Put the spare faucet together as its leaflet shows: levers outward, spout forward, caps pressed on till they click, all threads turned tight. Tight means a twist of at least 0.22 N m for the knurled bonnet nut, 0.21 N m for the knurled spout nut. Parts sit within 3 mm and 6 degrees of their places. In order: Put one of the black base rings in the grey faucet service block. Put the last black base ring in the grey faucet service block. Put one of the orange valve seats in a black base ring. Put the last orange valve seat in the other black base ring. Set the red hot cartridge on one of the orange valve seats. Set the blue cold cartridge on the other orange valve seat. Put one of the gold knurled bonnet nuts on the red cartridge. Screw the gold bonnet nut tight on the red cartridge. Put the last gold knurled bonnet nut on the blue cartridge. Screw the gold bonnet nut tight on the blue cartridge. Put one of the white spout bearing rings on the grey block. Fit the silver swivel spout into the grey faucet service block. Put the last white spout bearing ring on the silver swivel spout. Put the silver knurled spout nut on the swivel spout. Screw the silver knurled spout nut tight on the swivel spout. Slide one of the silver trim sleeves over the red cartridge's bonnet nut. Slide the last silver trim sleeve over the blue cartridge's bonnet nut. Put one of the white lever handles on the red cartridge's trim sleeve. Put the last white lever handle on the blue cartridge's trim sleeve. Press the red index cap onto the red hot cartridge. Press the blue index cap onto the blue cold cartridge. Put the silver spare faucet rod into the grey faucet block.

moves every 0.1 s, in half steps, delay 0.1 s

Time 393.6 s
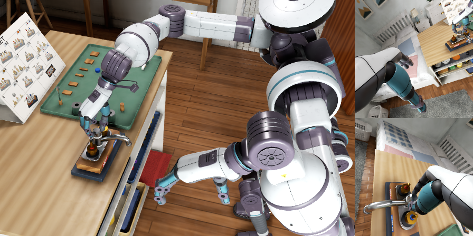C543 R441739480500600500427499432013t521535653i523582655m509556588e504695604 L520677369500600501600500495119t521514652i530370654m506370654e613712363

Rt493499500i507501500
Rt486503500i514497500
Rt482508500i516492500
Rt487510500i512491500
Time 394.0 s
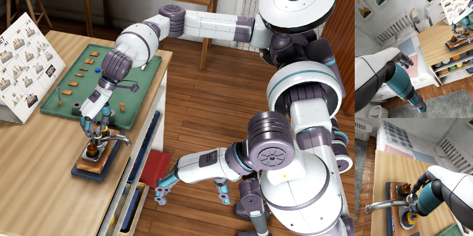C543 R442739480500600500427500432015t512534653i534583655m509556588e504695604 L520677369500600501600500495119t521514652i530370654m506370654e613712363

Rt496511500i504490499
Rt505512499i496489498
Rt510512499i493488497
Rt511507500i495492498
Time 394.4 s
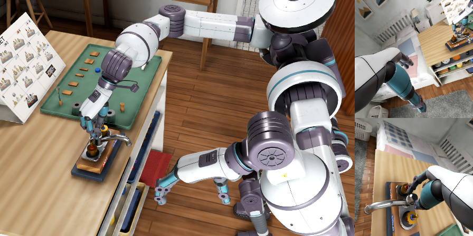C543 R442739480500600500427500432000t504545653i540572654m509556588e504695604 L520677369500600501600500495119t521514652i530370654m506370654e613712363

Rt511506499i495493497
Rt512506499i495494497
Rt512506498i493494497
Rt512507498i492493497
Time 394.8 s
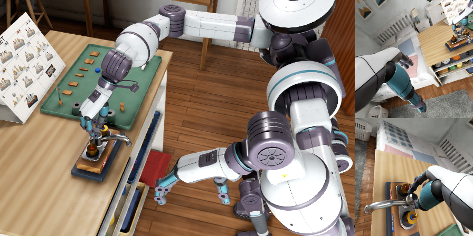C543 R441740480500600500427500432003t508542653i537575655m509556588e504695604 L520677369500600501600500495119t521514652i530370654m506370654e613712363

Rt513508497i492493497
Rt513509497i493492497
Rt512511496i494491496
Rt511512497i496490497
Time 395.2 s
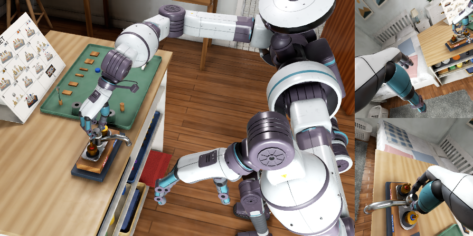C543 R441740480500600500427500432010t516537653i528579655m509556588e504696604 L520677369500600501600500495119t521514652i530370654m506370654e613712363

Rt504499500i496502500
Rt502496499i499505500
Rt500496499i500505500
Rt496498499i505503499
